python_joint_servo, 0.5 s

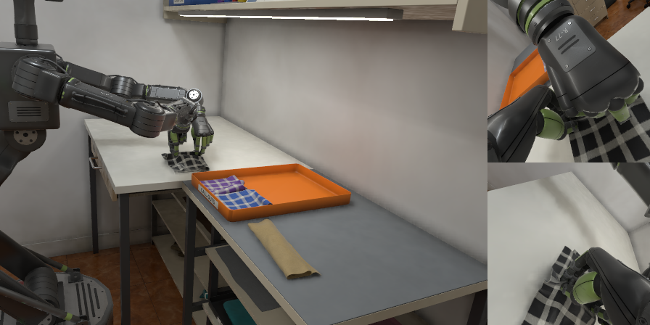R joints 71 24 -80 79 95 -58 -43, 507 -1 840, 5 0 -100, 0 100 0, 0, tips 15 38 124, 23 50 125, 6 49 125, -10 42 57, -22 42 51. L joints 72 4 -64 37 93 -72 -67, 597 -13 842, 0 -1 -100, 0 100 -1, 0, tips 15 -36 125, 22 -50 125, 4 -48 126, -10 -43 56, -22 -42 51. Torso joints 385. Base. Camera 68 -1512 1318, 42 86 -30, 91 -42 7
right.servo_j([1.246, 0.419, -1.404, 1.387, 1.658, -1.015, -0.759])
right.gripper.move(0.000)
right.move_thumb(0.015, 0.038, 0.124)
right.move_index(0.023, 0.050, 0.125)
right.move_middle(0.006, 0.049, 0.125)
right.move_ring(-0.010, 0.042, 0.057)
right.move_little(-0.022, 0.042, 0.051)
left.servo_j([1.251, 0.063, -1.114, 0.643, 1.628, -1.257, -1.161])
left.gripper.move(0.000)
left.move_thumb(0.015, -0.036, 0.125)
left.move_index(0.022, -0.050, 0.125)
left.move_middle(0.004, -0.048, 0.126)
left.move_ring(-0.010, -0.043, 0.056)
left.move_little(-0.022, -0.042, 0.051)
torso.move(0.385)
base.move(0.000, 0.000, 0.000)

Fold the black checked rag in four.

right.servo_j([1.261, 0.440, -1.394, 1.422, 1.662, -1.033, -0.738])
right.move_thumb(0.017, 0.057, 0.116)
right.move_index(0.021, 0.041, 0.121)
right.move_middle(0.005, 0.042, 0.120)
right.move_ring(-0.010, 0.042, 0.056)
right.move_little(-0.021, 0.041, 0.051)
left.servo_j([1.257, 0.095, -1.109, 0.702, 1.625, -1.274, -1.125])
left.move_thumb(0.018, -0.062, 0.116)
left.move_index(0.020, -0.037, 0.120)
left.move_middle(0.004, -0.038, 0.119)
left.move_little(-0.021, -0.041, 0.052)
